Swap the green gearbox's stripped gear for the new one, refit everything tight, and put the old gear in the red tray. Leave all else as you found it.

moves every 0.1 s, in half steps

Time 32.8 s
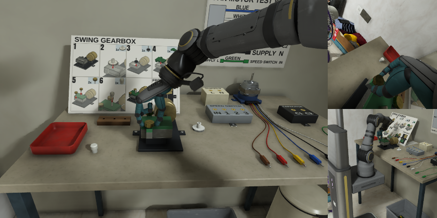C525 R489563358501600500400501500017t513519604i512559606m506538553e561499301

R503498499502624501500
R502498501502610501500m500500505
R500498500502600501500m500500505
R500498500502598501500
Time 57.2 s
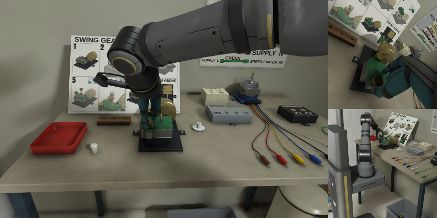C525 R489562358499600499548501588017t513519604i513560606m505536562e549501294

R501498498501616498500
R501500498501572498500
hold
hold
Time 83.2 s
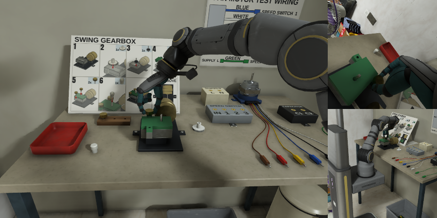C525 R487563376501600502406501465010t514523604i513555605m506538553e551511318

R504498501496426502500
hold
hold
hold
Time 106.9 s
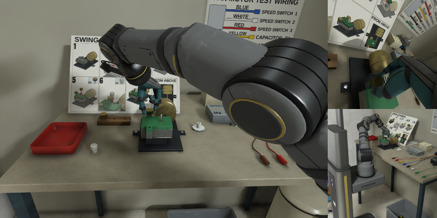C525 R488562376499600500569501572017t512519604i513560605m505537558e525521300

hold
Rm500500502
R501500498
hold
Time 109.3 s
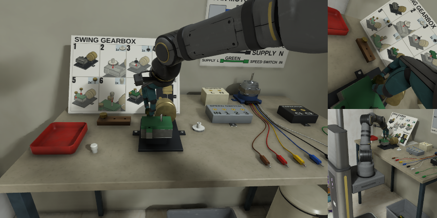C525 R487562376501600500449501586010t513523604i513555605m506537554e551500295

R502498501499380502500
R502498501499374502500
R502498501498366503500
R502498501497360505500e482560600
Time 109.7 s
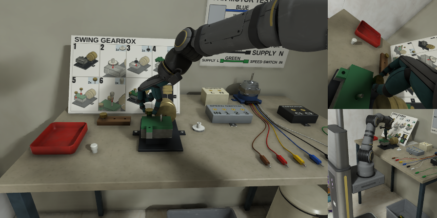C525 R487562376502600501404502527010t513524604i513555605m506538553e555503306

R502498501497364505500
R502498501496370502500
R504498501499402502500
R504500501497444501500
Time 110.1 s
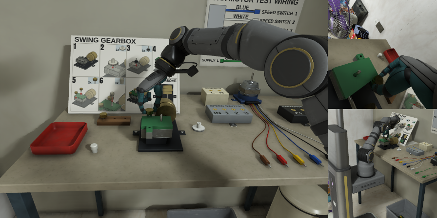C525 R487562376500600501412501452011t513523604i513554605m506538553e549518324

hold
hold
hold
R504498501500504500500t500511497
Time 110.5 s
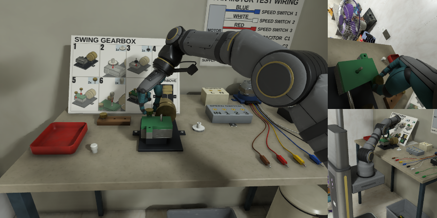C525 R487562376500600500417500444011t513523604i513554605m506538553e548522327

R504498501500518500500t500505499i501494499
R504498501500538500500t501500500i500501500
R504498501500574500500t500499500
R503498499500608500500t501498500i500501500
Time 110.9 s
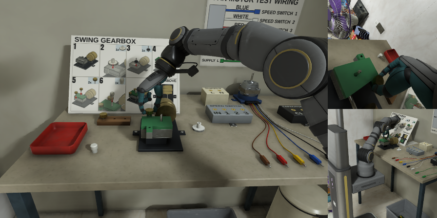C525 R487562376500600500407500463013t512522604i513556605m506538553e551514322

R503498499500630500500t501497500i500501500
R503498499502636501500i500502500
R504498501502632501500t500498500
R504498501502626501500
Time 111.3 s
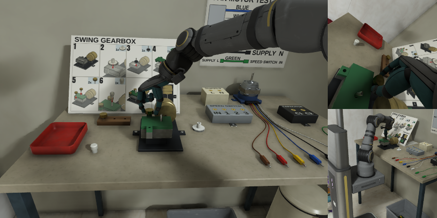C525 R487562376501600499405501532016t513519604i513558605m506538553e555501304

R502496501502620501500
R499496502502616501500
R499496502503618499500e442512454
R499498502503626499500m500499502
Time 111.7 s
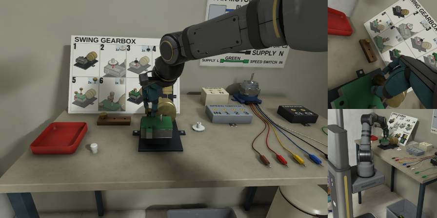C525 R488562376500600498459502591017t513519604i513559605m506538553e550500295

R499496502504634498500m500500505
R501494503504640498500i500501500m500498506
R501494503504638498500m500499506
R500496500502632497500m500500505
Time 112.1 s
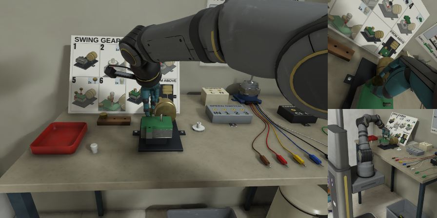C525 R488562376499600499540501592017t513518604i513560605m506536559e533510293

R499500497501618498500
R499504497499580497500
R499504497499540497500
hold
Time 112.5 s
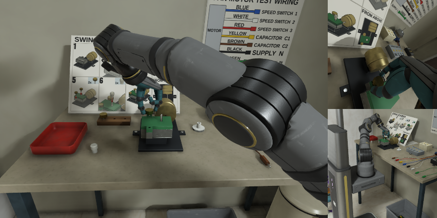C525 R487562376500600500582500557018t513518604i513560605m506537562e523525304

hold
R503500499
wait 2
Rt500503500i500497500
Rt500505500i500495500
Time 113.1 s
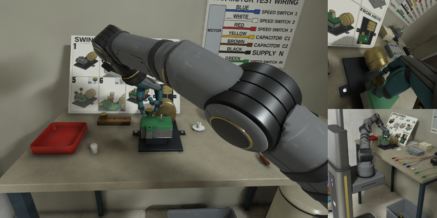C525 R488562376500600500582500557018t513518604i513560605m506537562e523525304

Ri500495500
Rt500499500i500495500
Rt500499500i500495500
Rt500503499i500497499
Rt501509498i501493497m500500499
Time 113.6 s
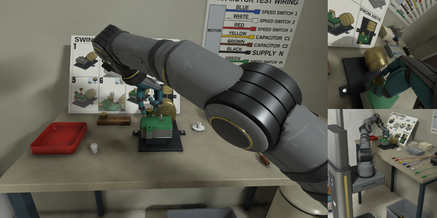C525 R488562376500600500582500557012t513521604i513554605m506537562e523525304

Rt501514497i502489496m500500497
R502498501500494500500t501515497i502487496
R502496501500460500500m500500497
R502498501500422500500t501513497m500500497
R503498499499390502500
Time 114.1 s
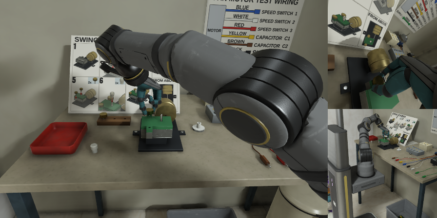C525 R487562376500600500574500567011t513522605i513554605m506537559e526519299

R503498499499372502500m500500497
R502500501500362500500
R501500498502356501500
R501498498502360501500t499513496m500500498
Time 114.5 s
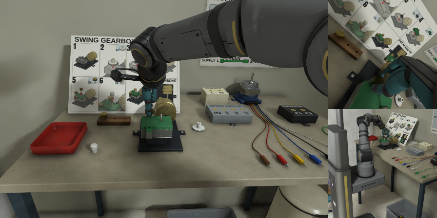C525 R487562376501600499494501600010t514522605i513554605m506537555e543503292

R501498498501370503500
R502498501502378501500
R503498502501380503500t500510497m500501498
R503498502499376502500
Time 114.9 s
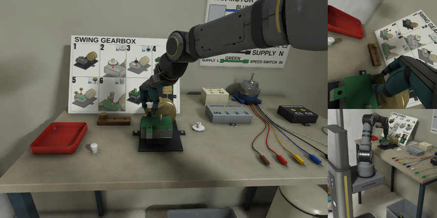C525 R487562376502600500426501567010t513524604i513555605m506537553e554500299

R502498501498370503500
R502496501498362503500
R502496501498362503500e473572605
R502498501498368503500
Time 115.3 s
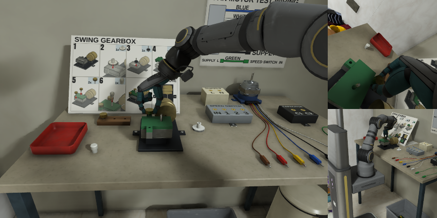C525 R487562376501600501400501492011t513523604i513554605m506538552e553508314

R504498501498390503500
R506498502497430501500t499513497
hold
hold
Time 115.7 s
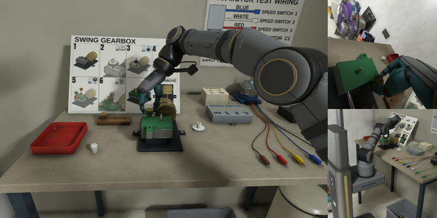C525 R487562376500600501417501445011t513523604i513554605m506538552e548521326

hold
R504498501
hold
hold
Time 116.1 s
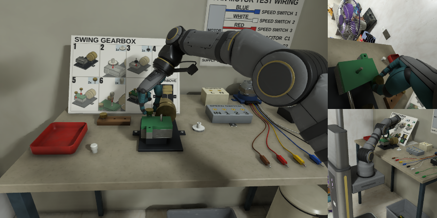C525 R487562376500600500417500444011t513523604i513554605m506538552e548521327

R504498501499516502500t500507498i501492498
R504498501499538502500t500501500i500499500
R502498501500576500500t500499500i500501500
R502498501500608500500t501498500i500501500
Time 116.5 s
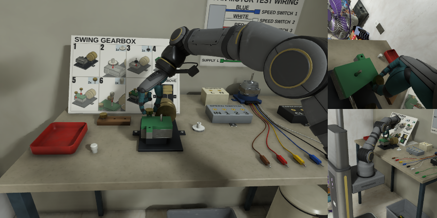C525 R487562376500600500407500463012t512522604i513556606m506538552e551514322

R503498499501630498500t501498500i500501500
R506498499500636500500t501498500i500502500
R503498499502632501500t500498500i500503500
R502498501502626501500
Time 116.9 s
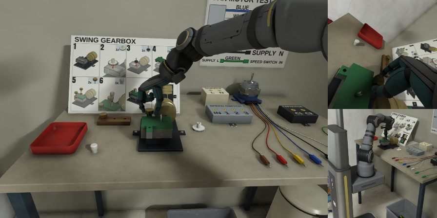C525 R488562376501600499409501541016t513520604i513559606m506538552e555501304

R500496500502620501500t500499500i500501499
R500496500502618501500m500499504
R500498500503620499500m500499505e443510453
R499498502503626499500
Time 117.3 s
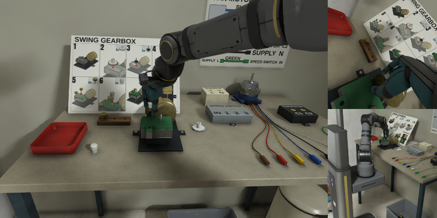C525 R488562376500600498451502587017t513519604i513560605m506537554e550500295

R499496502504634498500m499500505
R501494503504638498500m499500505
R502496501504636498500m500500505
R500498500502630497500
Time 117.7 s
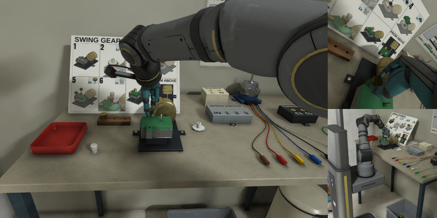C525 R488562376499600499540501592017t512519604i513560605m505537561e533509293

R498500499501618498500
R499502497499582497500
hold
hold
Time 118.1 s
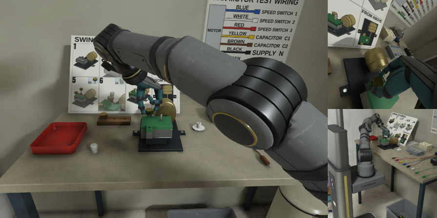C525 R488562376500600500582500558017t512519604i513560605m506537562e524524304

hold
hold
Rt500502500
Rt500505500i500497500
hold
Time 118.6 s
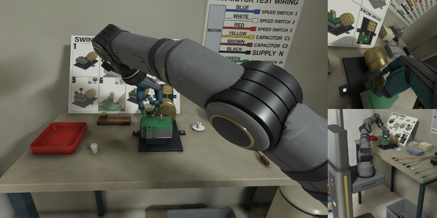C525 R487562376500600500582500557015t513521605i513559605m506537562e523525304

Rt500502500i500497500
R502500501500502500500t500499500i500497501
Ri500497501
Ri500496500
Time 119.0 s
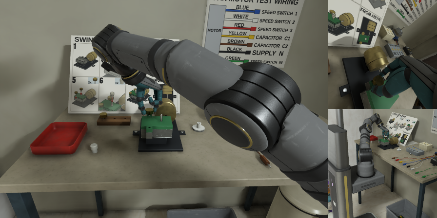C525 R487562376500600500583500556014t512520605i513556606m506537562e523525305

Ri500493500
Rt500504499i500495499
Rt501510498i501491497m500500498
Rt501515497i502487495m500500497
Rt501514496i502486495
R503498499500496500500t501514496i502485495m500500497
R502496501500468500500m500500497
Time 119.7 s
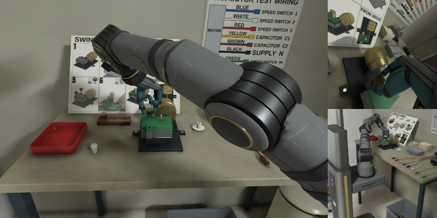C525 R487562376500600500582500558011t513522604i513554605m506537559e523525305

R502494501500436500500
R503494499500412500500m500500497
R503494499502404501500
R503494499502412501500
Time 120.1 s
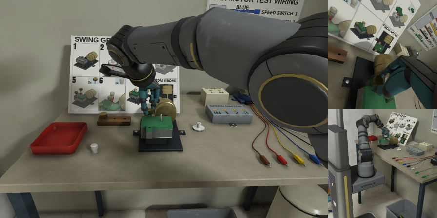C525 R487562376500600500543500591011t513522604i513554605m506537556e531512294

R503494499502424501500m500500498
R502494501500432500500
R502494501499436502500
R502494501499438502500i502486495m500501498
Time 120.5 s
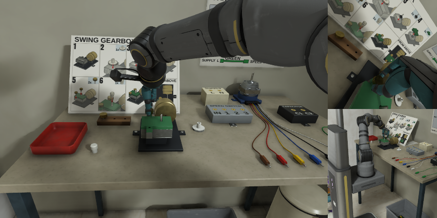C525 R487562376500600500501500600011t513522604i513554605m506537554e541504292

R503494499499438502500
R503494499500438500500
R502496501500438500500
R502498501500438500500
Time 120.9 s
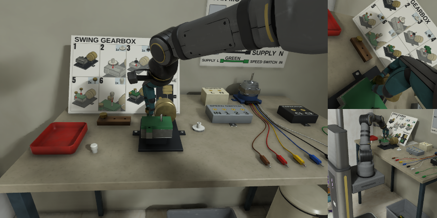C525 R487561376501600500463500593011t513522604i513554605m506538553e549500293

R503498502499438502500
R503498502501438503500
R503498502501438503500
R502498501500438500500
